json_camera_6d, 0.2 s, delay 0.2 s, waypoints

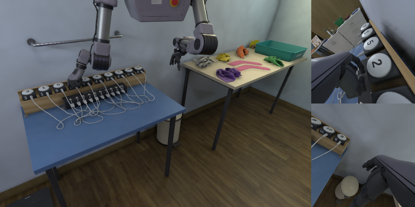R 146 -276 1361, -4 84 53, -38 -51 77, 96, tips 15 -12 123, 26 105 124, 5 106 125, -16 106 122, -40 102 103. L -522 -102 1224, 2 83 55, 62 -45 65, 0, tips 12 -39 108, 22 -58 110, 5 -45 62, -12 -43 56, -28 -40 51. Base. Camera 695, 4 -84 -54
{"right": {"position": [0.146, -0.276, 1.361], "rotation": [-0.923, 0.174, -0.344, -0.383, -0.506, 0.773], "gripper": 0.096, "thumb": [0.015, -0.012, 0.123], "index": [0.026, 0.105, 0.124], "middle": [0.005, 0.106, 0.125], "ring": [-0.016, 0.106, 0.122], "little": [-0.040, 0.102, 0.103]}, "left": {"position": [-0.522, -0.102, 1.224], "rotation": [-0.785, -0.327, 0.526, 0.619, -0.447, 0.646], "gripper": 0.000, "thumb": [0.012, -0.039, 0.108], "index": [0.022, -0.058, 0.110], "middle": [0.005, -0.045, 0.062], "ring": [-0.012, -0.043, 0.056], "little": [-0.028, -0.040, 0.051]}, "base": [0.000, 0.000, 0.000]}

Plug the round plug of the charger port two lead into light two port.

{"right": {"position": [0.145, -0.278, 1.364], "rotation": [-0.923, 0.175, -0.343, -0.383, -0.508, 0.771], "gripper": 0.096, "thumb": [0.015, -0.012, 0.123], "index": [0.026, 0.105, 0.124], "middle": [0.005, 0.106, 0.125], "ring": [-0.016, 0.106, 0.122], "little": [-0.040, 0.102, 0.103]}, "left": {"position": [-0.528, -0.109, 1.231], "rotation": [-0.782, -0.337, 0.524, 0.623, -0.449, 0.641], "gripper": 0.000, "thumb": [0.019, -0.057, 0.097], "index": [0.020, -0.038, 0.096], "middle": [0.005, -0.045, 0.062], "ring": [-0.012, -0.043, 0.056], "little": [-0.028, -0.040, 0.051]}, "base": [0.000, 0.001, -0.001]}
